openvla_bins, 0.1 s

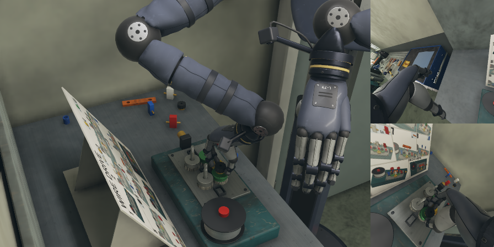R 87 102 1098, 0 79 61, -66 -46 60, 30, tips 15 24 124, 24 69 125, 6 69 125, -10 41 62, -22 40 56. L 192 58 734, 0 78 62, 26 -60 76, 96, tips 15 12 123, 21 -106 124, 4 -106 125, -13 -107 122, -28 -104 102. Camera 1739, 0 -78 -62

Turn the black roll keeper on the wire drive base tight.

128 128 128 127 95 102 56 128 128 128 128 128 128 128 128 128 128 128 128 128 128 128 128 128 128 128 128 128 255 128 128 128 128 128 128 128 128 128 128 128 128 128 128 128
